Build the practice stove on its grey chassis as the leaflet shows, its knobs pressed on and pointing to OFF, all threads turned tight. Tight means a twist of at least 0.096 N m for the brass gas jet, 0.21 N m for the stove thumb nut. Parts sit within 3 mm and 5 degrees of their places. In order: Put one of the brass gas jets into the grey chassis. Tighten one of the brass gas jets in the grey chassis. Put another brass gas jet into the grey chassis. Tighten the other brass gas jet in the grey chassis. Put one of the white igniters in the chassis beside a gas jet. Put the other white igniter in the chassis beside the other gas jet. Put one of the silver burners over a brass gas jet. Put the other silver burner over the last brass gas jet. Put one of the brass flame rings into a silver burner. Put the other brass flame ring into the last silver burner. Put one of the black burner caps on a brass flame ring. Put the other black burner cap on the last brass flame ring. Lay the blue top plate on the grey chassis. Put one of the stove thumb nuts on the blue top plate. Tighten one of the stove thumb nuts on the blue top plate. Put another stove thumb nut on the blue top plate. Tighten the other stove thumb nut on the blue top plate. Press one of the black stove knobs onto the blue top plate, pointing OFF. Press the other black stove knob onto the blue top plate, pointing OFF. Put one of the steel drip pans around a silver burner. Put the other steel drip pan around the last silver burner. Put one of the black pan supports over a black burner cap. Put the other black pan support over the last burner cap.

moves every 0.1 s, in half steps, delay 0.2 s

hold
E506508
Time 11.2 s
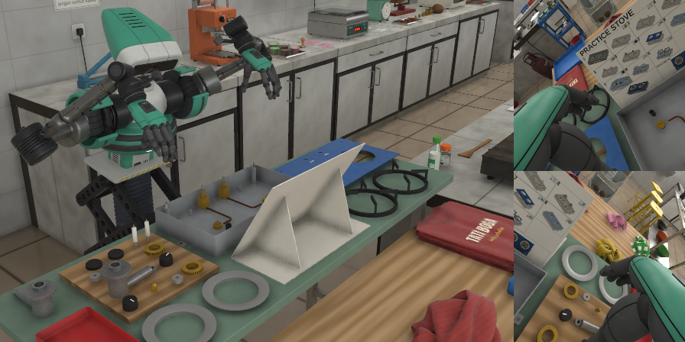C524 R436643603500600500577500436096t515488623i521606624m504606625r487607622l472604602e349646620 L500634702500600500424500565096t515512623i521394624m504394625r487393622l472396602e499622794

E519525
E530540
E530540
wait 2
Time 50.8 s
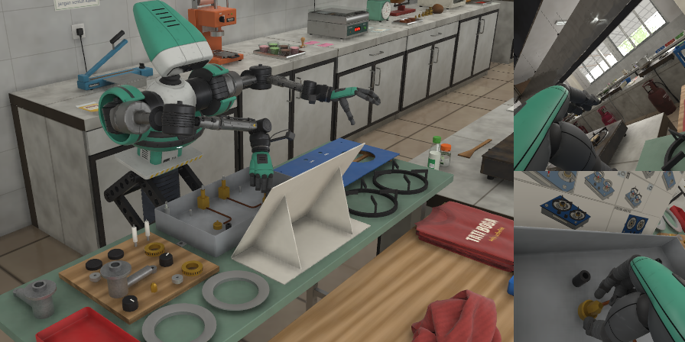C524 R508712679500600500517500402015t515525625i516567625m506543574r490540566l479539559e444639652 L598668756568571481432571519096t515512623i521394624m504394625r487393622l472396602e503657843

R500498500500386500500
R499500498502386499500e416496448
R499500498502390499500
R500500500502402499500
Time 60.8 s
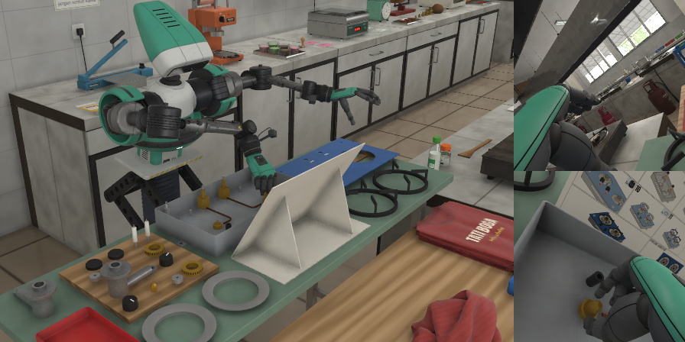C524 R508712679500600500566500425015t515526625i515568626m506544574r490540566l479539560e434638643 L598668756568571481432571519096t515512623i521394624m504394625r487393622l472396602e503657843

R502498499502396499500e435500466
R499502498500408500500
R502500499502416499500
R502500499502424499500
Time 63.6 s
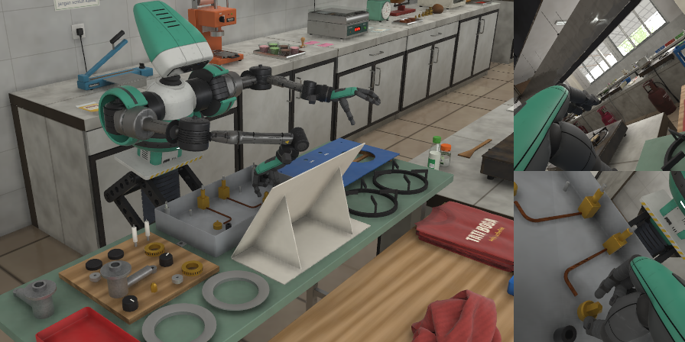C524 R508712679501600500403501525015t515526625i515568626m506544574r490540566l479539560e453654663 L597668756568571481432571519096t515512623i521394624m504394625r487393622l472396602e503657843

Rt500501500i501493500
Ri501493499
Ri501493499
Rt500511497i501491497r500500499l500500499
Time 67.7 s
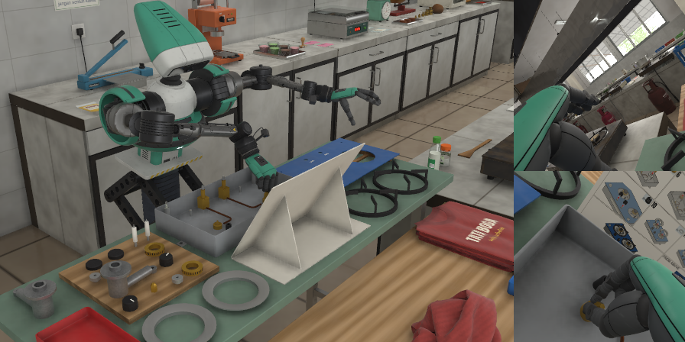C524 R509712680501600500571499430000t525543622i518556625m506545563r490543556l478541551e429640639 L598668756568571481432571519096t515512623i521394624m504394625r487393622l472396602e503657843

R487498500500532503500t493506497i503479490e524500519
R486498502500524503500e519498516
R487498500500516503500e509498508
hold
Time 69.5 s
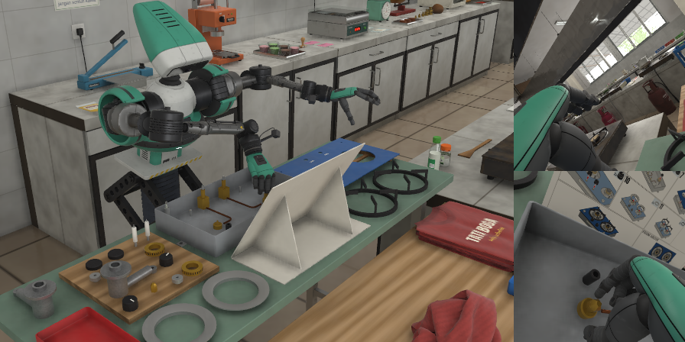C524 R508712679500600500548500412024t511517625i515568626m506544573r490540566l478539558e436641644 L597668756568571481432571519096t515512623i521394624m504394625r487393622l472396602e503657843

hold
hold
R500484500t500500499
R500468500t500499500
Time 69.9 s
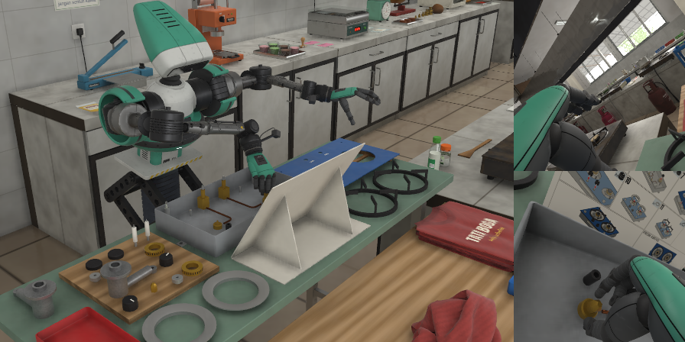C524 R508712679500600500548500412016t515525625i515568625m506544574r490540566l479539560e436641644 L597668756568571481432571519096t515512623i521394624m504394625r487393622l472396602e503657843

R497458497t500499500
R494456490500498500500
R480456464500494500500
R465458440500492500500e431474459
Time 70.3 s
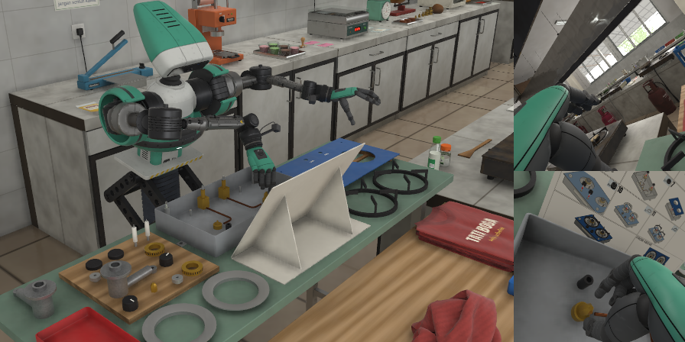C524 R508707679500600500548500412016t515525625i515568625m506544574r490540566l479539560e435639644 L598668756568571481432571519096t515512623i521394624m504394625r487393622l472396602e503657843

R453468417500492500500e408478450
R446480405500490500500e399492452
R443490399500490500500e388502454
R443496399500490500500
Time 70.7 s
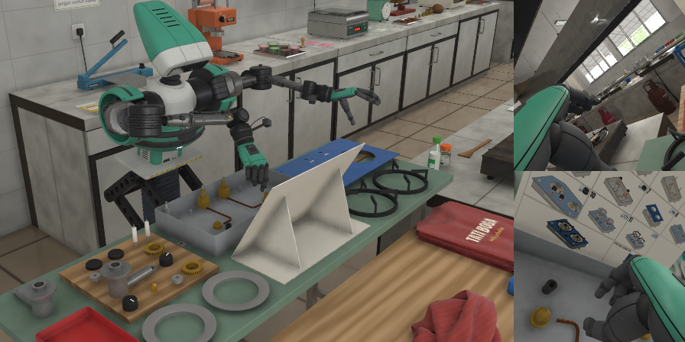C524 R500698665500600500553500415016t515525625i515568625m506544574r490540566l479539560e422635636 L598668756568571481432571519096t515512623i521394624m504394625r487393622l472396602e503657843

R445496397500490500500
R443500399500490500500
R443498399500490500500
R443498399498490501500e399518499
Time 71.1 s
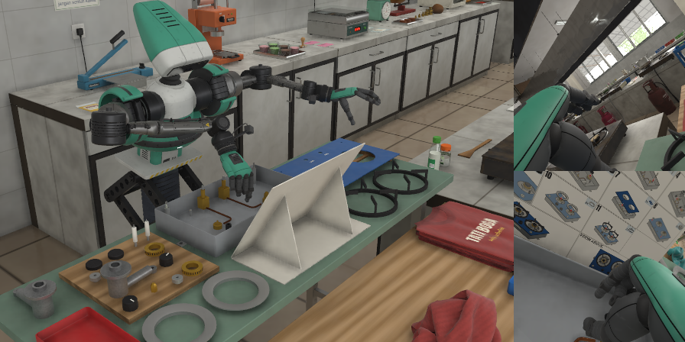C524 R488697643501600500559500419016t515525625i515568625m506544574r490540566l479539560e399637628 L598668756568571481432571519096t515512623i521394624m504394625r487393622l472396602e503657843

R443500399498490501500e409514506
R443498399500490500500
R443498399500490500500
R443500399500490500500
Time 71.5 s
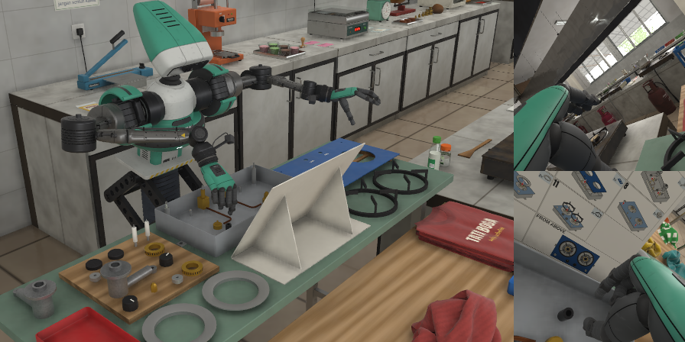C524 R476697622500600500565500424016t515525625i515568625m506544574r490540566l479539560e377641628 L598668756568571481432571519096t515512623i521394624m504394625r487393622l472396602e503657843

R443500399500490500500
R445498397498490501500
R443498399497490500500
R443498399499490498500
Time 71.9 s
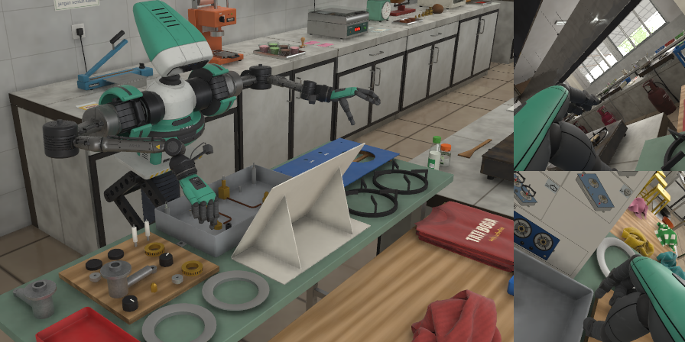C524 R466697604501600501570500429016t515525625i515568625m506544574r490540566l479539560e363646631 L597668756568571481432571519096t515512623i521394624m504394625r487393622l472396602e503656843

R443498399500490500500
R443498399498490501500
R445502400498490501500
R445506400498490501500e512492492
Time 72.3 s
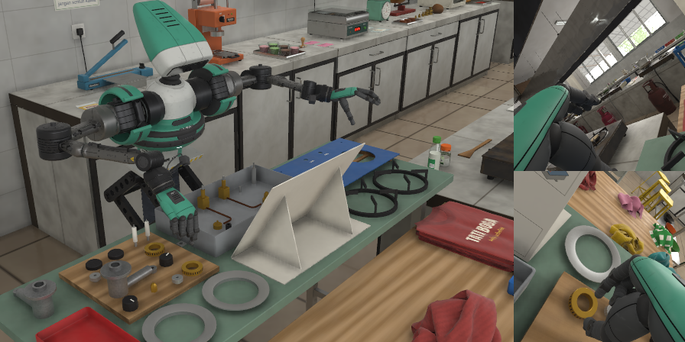C524 R454697582501600501575500434016t515525625i515568625m506544574r490540566l479539560e358649633 L597668756568571481432571519096t515512623i521394624m504394625r487393622l472396602e503656843

R447512403500490500500
R451518411499490498500
R463530434497492500500
R476534460
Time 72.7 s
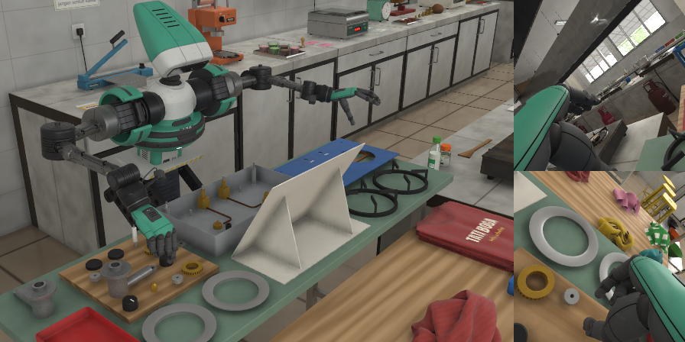C524 R443698561500600501580500439016t515525625i515568625m506544574r490540566l479539560e361648631 L597668756568571481432571519096t515512623i521394624m504394625r487393622l472396602e503657843

R490522482498498501500
hold
hold
hold
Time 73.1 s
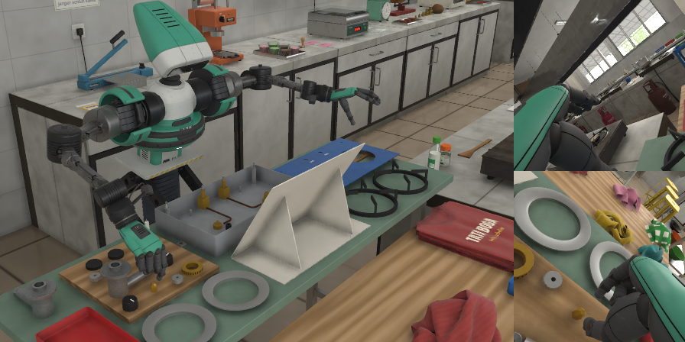C524 R437704551500600500582500443016t515525625i515568625m506544574r490540566l479539560e366649630 L597668756568571481432571519096t515512623i521394624m504394625r487393622l472396602e503657843

R498516504
R496532508
R495536507500502500500
R497532503
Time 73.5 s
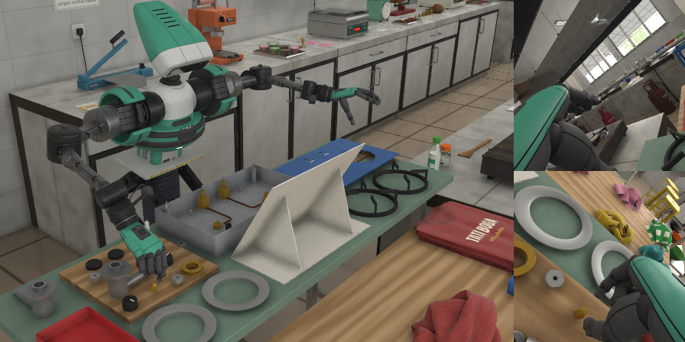C524 R437706552500600500582500443016t515525625i515568625m506544574r490540566l479539560e366649630 L597668756568571481432571519096t515512623i521394624m504394625r487393622l472396602e503657843

R498528501
R501524502
R500514500
hold
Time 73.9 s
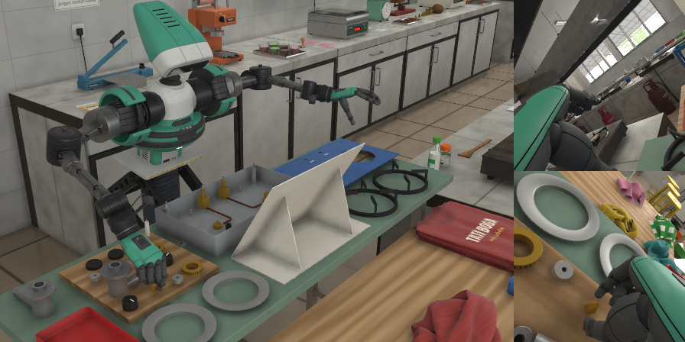C524 R437712552500600500582500442016t515525625i515568625m506544574r490540566l479539560e365651630 L597668756568571481432571519096t515512623i521394624m504394625r487393622l472396602e503657843

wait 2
Rt500506500i500495500
hold
Rt500505500i500495500
Rt500505500i500495500
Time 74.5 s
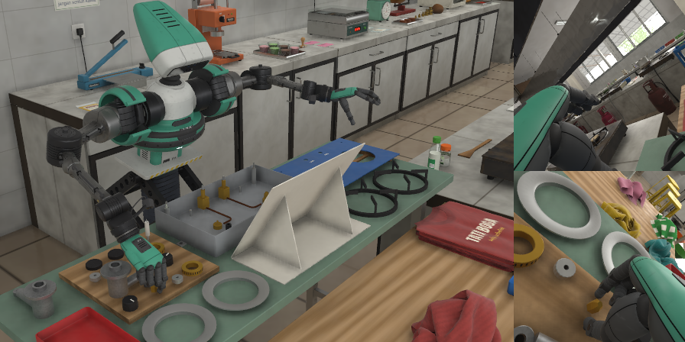C524 R437714552500600500582500442016t515525625i515568625m506544574r490540566l479539560e365652630 L597668756568571481432571519096t515512623i521394624m504394625r487393622l472396602e503657843

Rt500505500i500495500
Rt500505500i501494500
Rt500502499i501496499
Rt500508497i501492497m500500498r500500499l500500499
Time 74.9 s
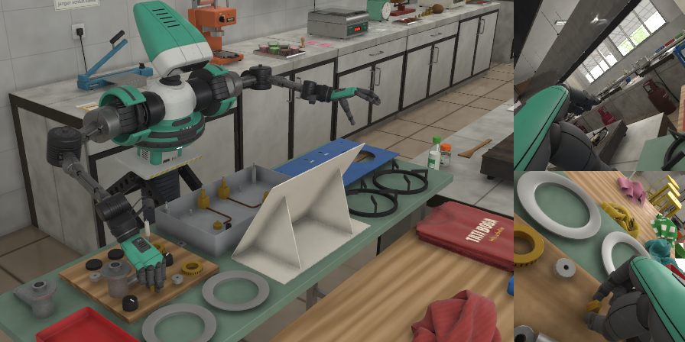C524 R437714552500600500582500442005t515532625i515561626m506544574r490540566l479539560e365652630 L597668756568571481432571519096t515512623i521394624m504394625r487393622l472396602e503657843

Rt501513495i502487495m500500497r500500497l500500497
Rt501515495i502487495m500500497
Ri502486495m500500497r500500497l501500497
Rm500500497r500500497
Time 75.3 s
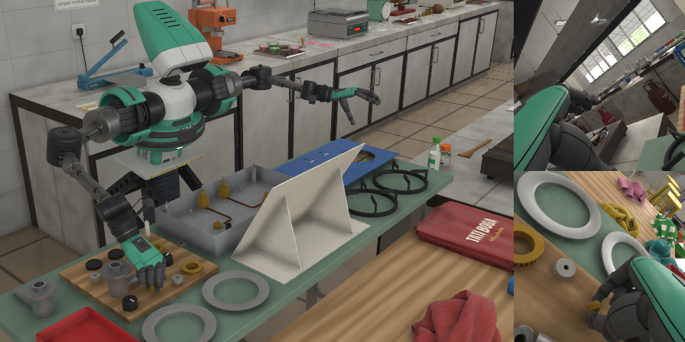C524 R437714552500600500582500442003t515533624i516559625m506544573r490540565l479539558e365652630 L597668756568571481432571519096t515512623i521394624m504394625r487393622l472396602e503657843

Rm500500497r500500497l501501498
Rm500500497r500500497l500500498
hold
Rm500500497r500501497l500500498
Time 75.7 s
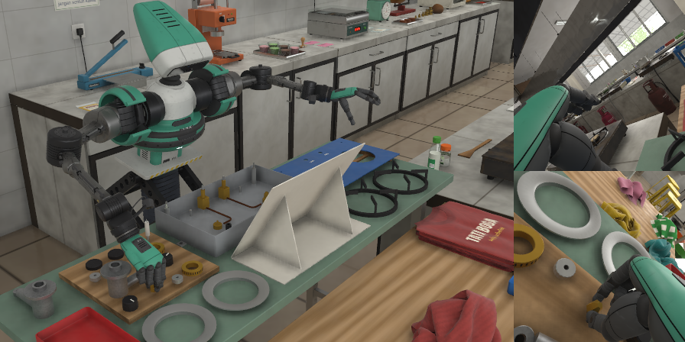C524 R437714552500600500582500442003t515534624i516559625m506544569r490540561l479539556e365652630 L597668756568571481432571519096t515512623i521394624m504394625r487393622l472396602e503657843

hold
Rm500500497l500501498
hold
R501492502t502514495m500501498r499501499l500501499
R501476502500498500500
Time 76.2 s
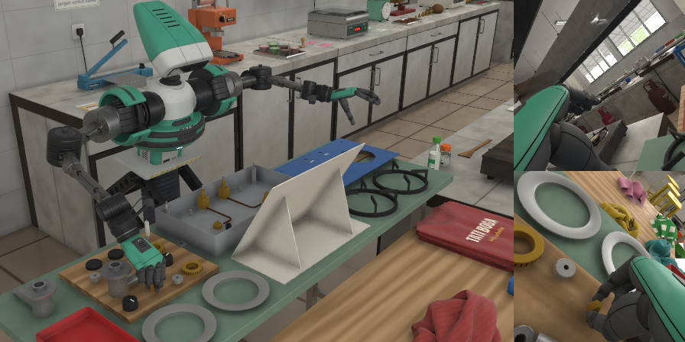C524 R437714552500600500582500442003t515534624i516559625m507544565r491541557l479540552e365652630 L597668756568571481432571519096t515512623i521394624m504394625r487393622l472396602e503657843

R506462513500490500500
R511454532500482500500r500502499l500501499
R521452556500474500500
R530458576500468500500
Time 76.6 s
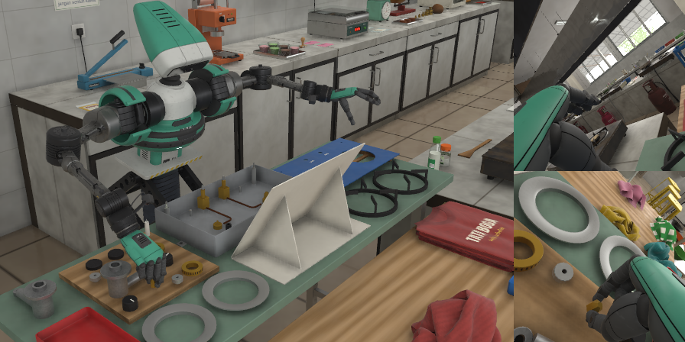C524 R437710553500600500583500444003t515534624i516559625m507545563r490541556l478541551e364651630 L598668756568571481432571519096t515512623i521394624m504394625r487393622l472396602e503657843

R536468590500466500500
R539478596501466502500e478492508
R540482597501464502500
R540486600502464499500
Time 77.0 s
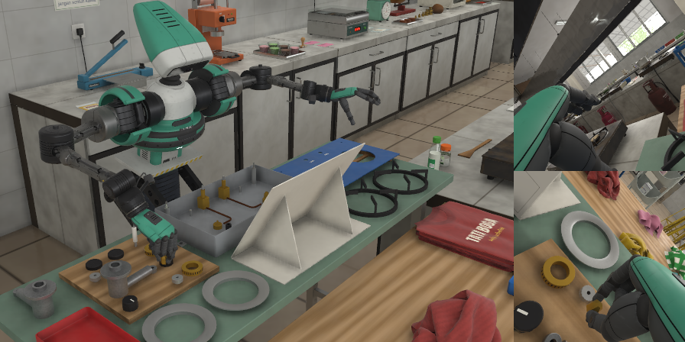C524 R443702568500600499593500463003t516534624i516559625m507545563r490543556l478542550e359650632 L597668756568571481432571519096t515512623i521394624m504394625r487393622l472396602e503657843

R540488600502464499500
R540488600503464500500
R539488598503464500500
R541488599503464500500
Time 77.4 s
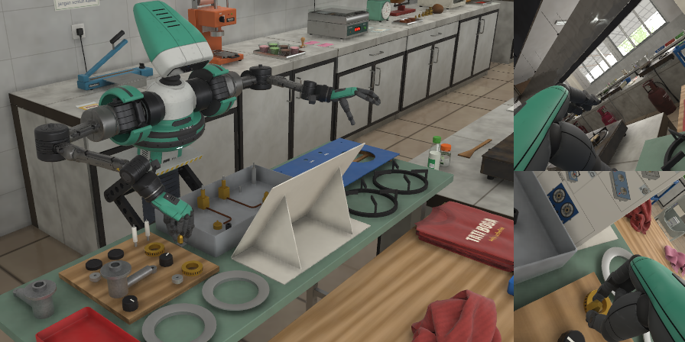C524 R451698588500600499599500488003t516534624i516559625m507545563r490543556l478542550e356650634 L597668756568571481432571519096t515512623i521394624m504394625r487393622l472396602e503657843

R541490599500466500500
R541492599500466500500
R539498598503464500500e527486488
R539504598503464500500
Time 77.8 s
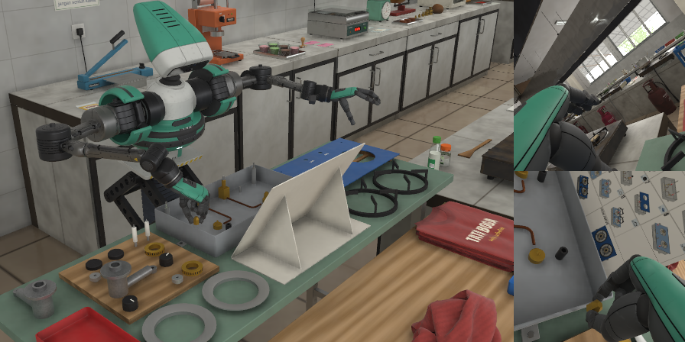C524 R460696609500600499599500514003t516534624i516559625m507545563r490543556l478542550e358649633 L597668756568571481432571519096t515512623i521394624m504394625r487393622l472396602e503657843

R535516588502466499500
R529534575502470499500
R520544551502476499500
R511544525500486500500
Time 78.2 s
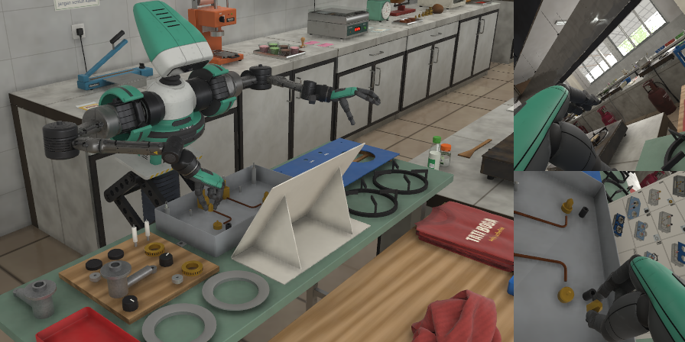C524 R468697629500600500592500539003t516534624i516559625m507545563r490543556l478542550e364647630 L597668756568571481432571519096t515512623i521394624m504394625r487393622l472396602e503657843

R504532507500482500500
R500516500500464500500
R499504498500440500500
R500500500500418500500e568494487
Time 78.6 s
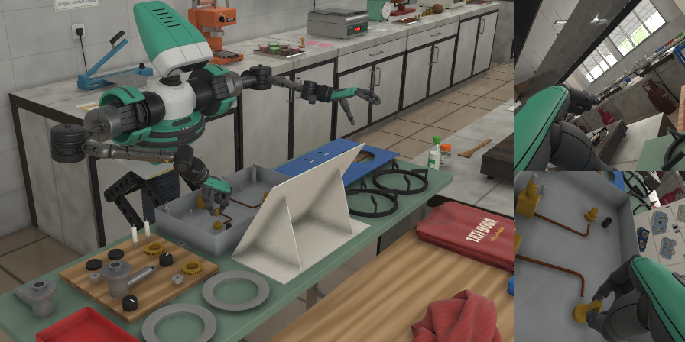C524 R471706636500600500585501552003t516534624i516559625m507545563r490543556l478542550e369649629 L597668756568571481432571519096t515512623i521394624m504394625r487393622l472396602e503657843

R500498500503404500500
R500498500500398500500
R501500502500396500500
R501500502500398500500e598498504
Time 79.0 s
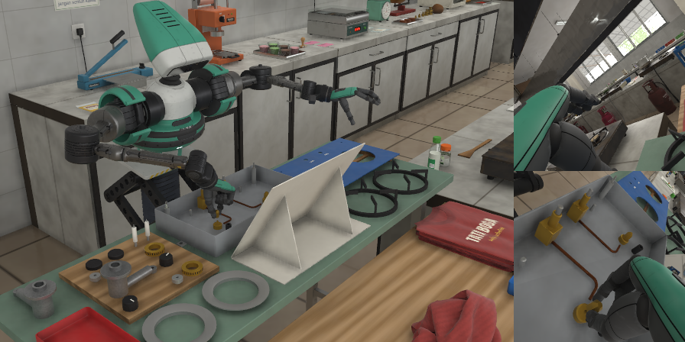C524 R470706636500600500546500589003t516534624i516559625m507545563r490543556l478542550e382649626 L597668756568571481432571519096t515512623i521394624m504394625r487393622l472396602e503657843

R500500500501398502500
R499498498498398501500
R500500500498408501500e565494515
R500498500498426501500
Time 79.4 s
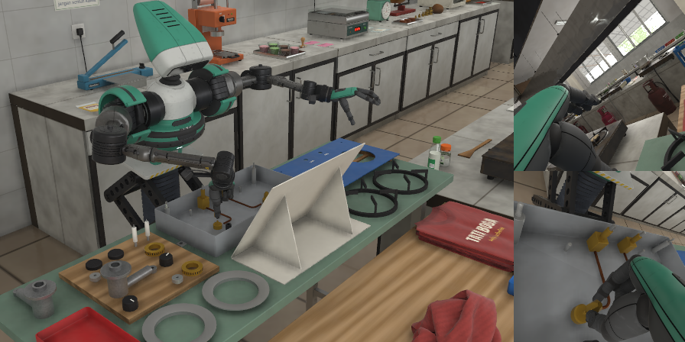C524 R471706636501600501474500597003t516534624i516559625m507545563r490543556l478542550e400649627 L598668756568571481432571519096t515512623i521394624m504394625r487393622l472396602e503657843

R499498498498450501500
hold
hold
R500500500
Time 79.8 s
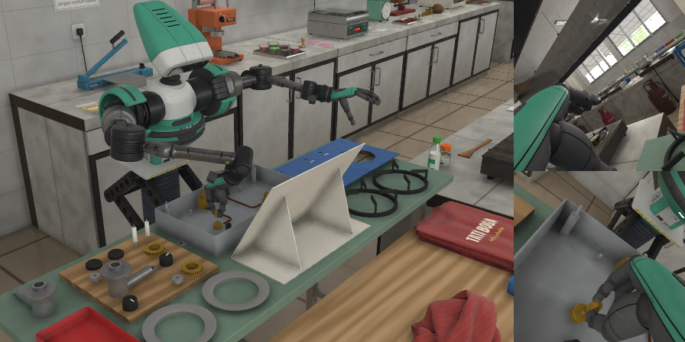C524 R471706636500600500428500569003t516534624i516559625m507545563r490543556l478542550e411648629 L598668756568571481432571519096t515512623i521394624m504394625r487393622l472396602e503657843

hold
R502504499
R502512496499498498500
R502514496
hold
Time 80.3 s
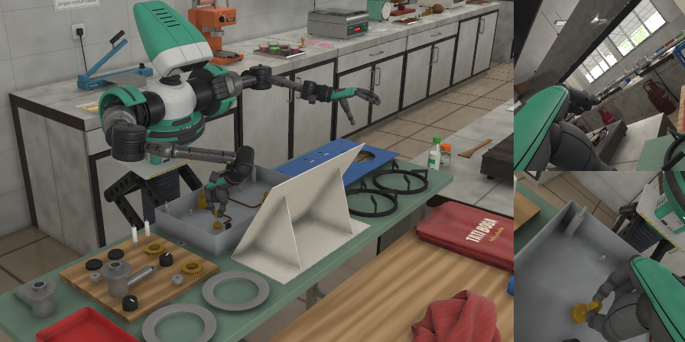C524 R471707636500600500426500568003t516534624i516559625m507545563r490543556l478542550e411648630 L598668756568571481432571519096t515512623i521394624m504394625r487393622l472396602e503657843

hold
hold
R498502501
R498506501
R498506501501500502500
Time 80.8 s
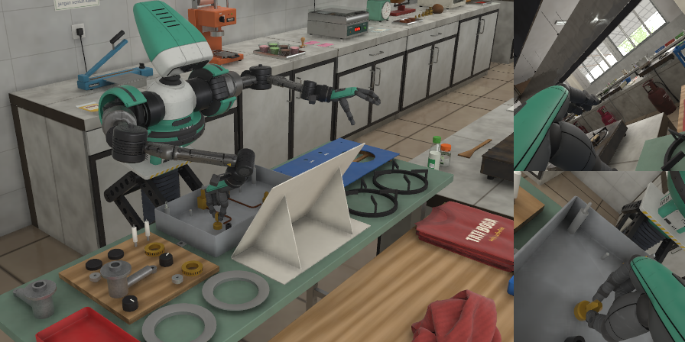C524 R471708636500600500426501567003t516534624i516559625m507545563r490543556l478542550e412649630 L598668756568571481432571519096t515512623i521394624m504394625r487393622l472396602e503657843

R498504501
R500504500
Rt501513496
R500502500
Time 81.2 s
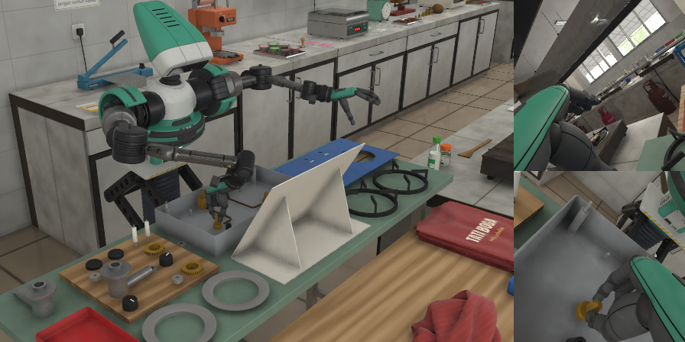C524 R471710636500600500426500567003t516534624i516559625m507545563r490543556l478542550e412650630 L598668756568571481432571519096t515512623i521394624m504394625r487393622l472396602e503657843

R500504503
R498504501
R499504498
R500504500
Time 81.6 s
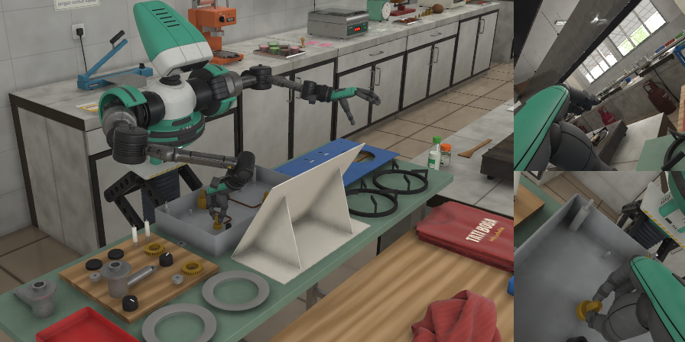C524 R471710636500600500426500567003t516534624i516559625m507545563r490543556l478542550e412650630 L598668756568571481432571519096t515512623i521394624m504394625r487393622l472396602e503657843

R500504500
hold
hold
R500502500500524500500e489496496
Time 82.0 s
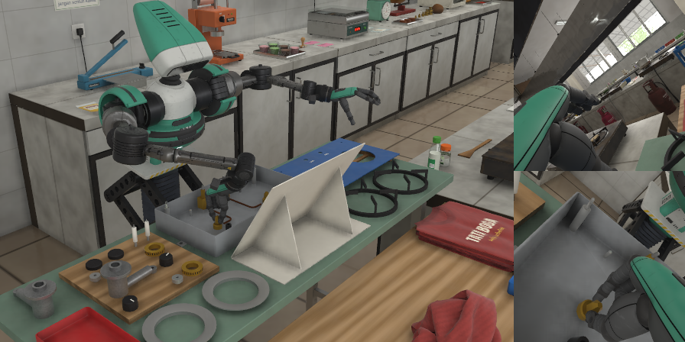C524 R471711636500600500426500567004t516533624i516559625m507545563r490543556l478542550e412651630 L597668756568571481432571519096t515512623i521394624m504394625r487393622l472396602e503657843

R500502500498552501500
R500504500500578500500
R500504500499598498500e433506483
R500502500499608498500
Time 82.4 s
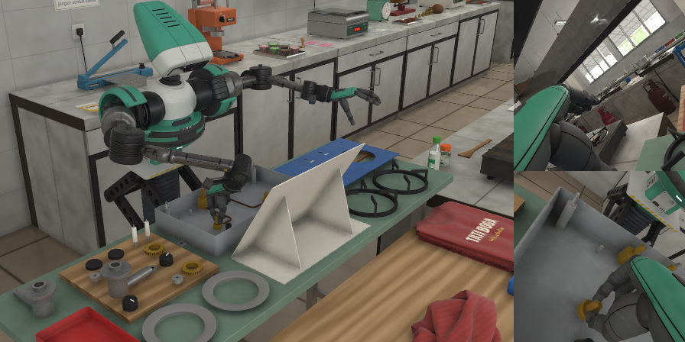C524 R471711636499600500444500583004t515533624i516559625m507545563r490543556l478542550e410650629 L598668756568571481432571519096t515512623i521394624m504394625r487393622l472396602e503657843

R500502500500610500500e407498489
R502504499502608499500
R500504497500608497500
R499502498499610498500e401496507
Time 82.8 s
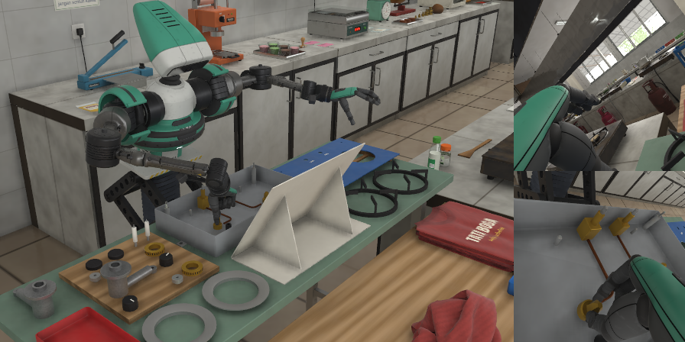C524 R471711636499600499516501599004t515533624i516559625m507545563r490543556l478542550e394651626 L597668756568571481432571519096t515512623i521394624m504394625r487393622l472396602e503657843

R499502498500610500500
R500504497500602497500
R499502498500594497500
R500502500499590498500e456492513
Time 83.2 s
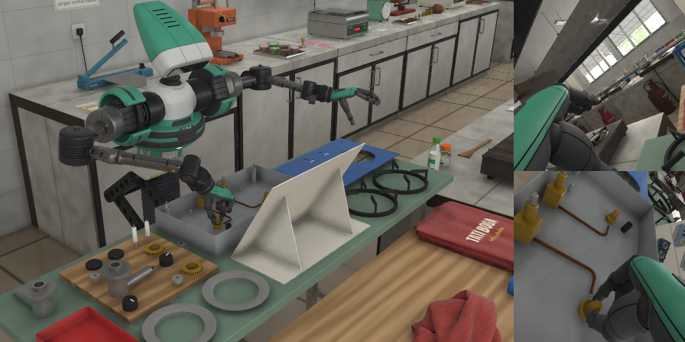C524 R471711636499600499580501560004t515534624i516559625m507545563r490543556l478542550e375650627 L597668756568571481432571519096t515512623i521394624m504394625r487393622l472396602e503657843

R500504500500586500500
R500504500500584500500
R500504500500586500500
R500502500499590498500
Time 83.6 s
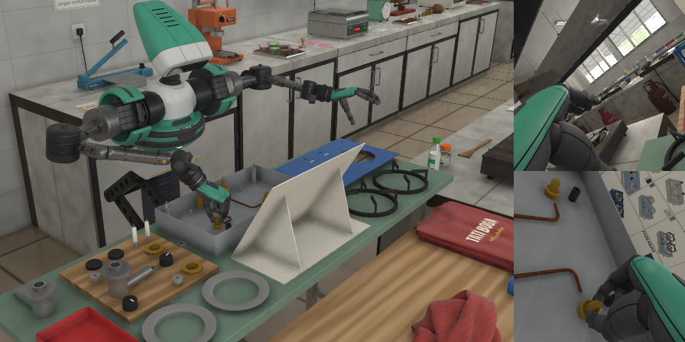C524 R471711636499600500600501508004t515533624i516559625m507545563r490543556l478542550e365649630 L597667756568571481432571519096t515512623i521394624m504394625r487393622l472396602e503657843

R500502500499596498500
R500502500499604498500
R500502500497608500500e591488481
R502502499498610501500
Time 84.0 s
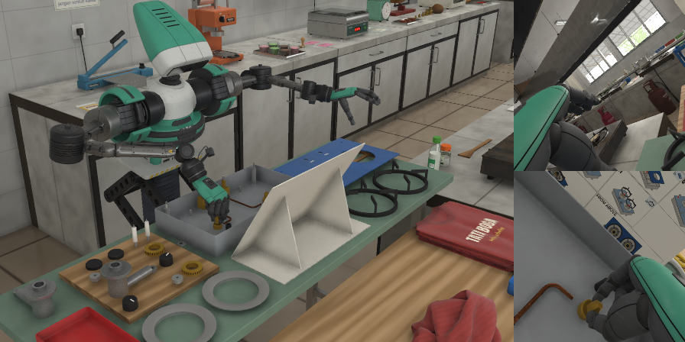C524 R471711635500600501580501439004t515533624i516559625m507545563r490543556l478542550e368649629 L597668756568571481432571519096t515512623i521394624m504394625r487393622l472396602e503657843

R502502499498610501500
R500502500498610501500e609500499
R500504500498608501500e603498507
R500504503498608501500e597480515
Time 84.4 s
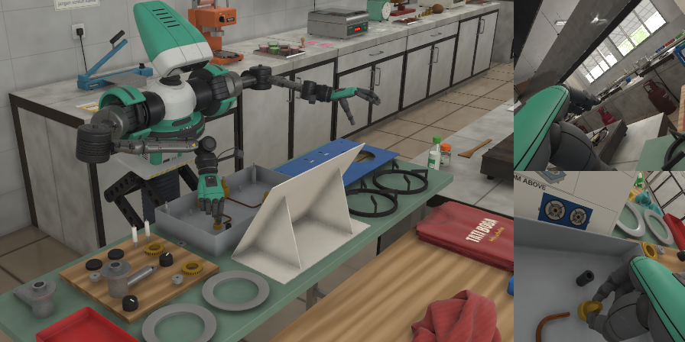C524 R471711635500600500514500401004t514533624i516558625m507545563r490543556l478542550e387648626 L597668756568571481432571519096t515512623i521394624m504394625r487393622l472396602e503657843

R500504503498608501500e590458523
R498502501500608503500e584442531
R500502500500598503500e566446531
R500502500498578501500e548464525
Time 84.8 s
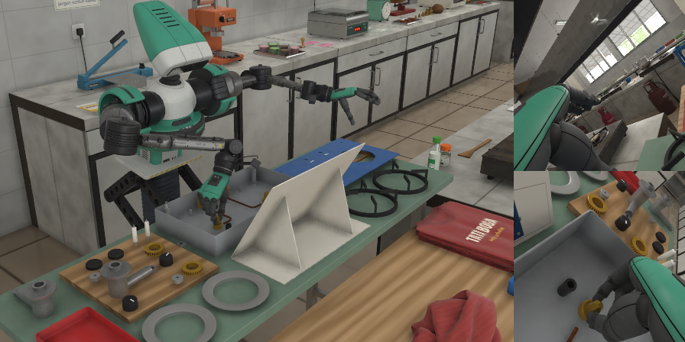C524 R471712635500600500441500419004t514533624i516559625m507545563r490543556l478542550e407644629 L597668756568571481432571519096t515512623i521394624m504394625r487393622l472396602e503657843

R500502500500550500500t503514496e527478516
R500502500502524499500
hold
hold
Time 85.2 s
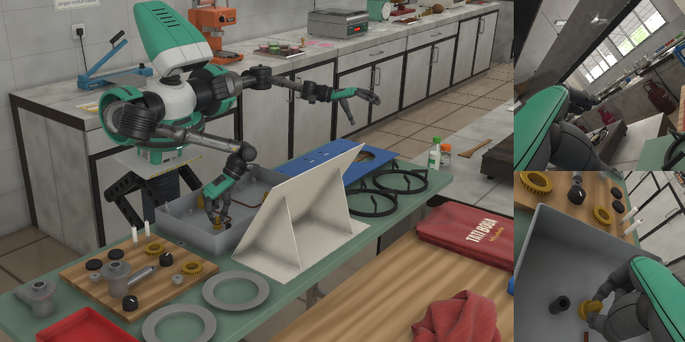C524 R471711635500600500410500456004t514533624i516559625m507545563r490543556l478542550e417635634 L598668756568571481432571519096t515512623i521394624m504394625r487393622l472396602e503657843

Rt503514496i502487496
Rt502507498i501494498
Rt500499500i500499500
Ri500501500
Rt500498500i500501500
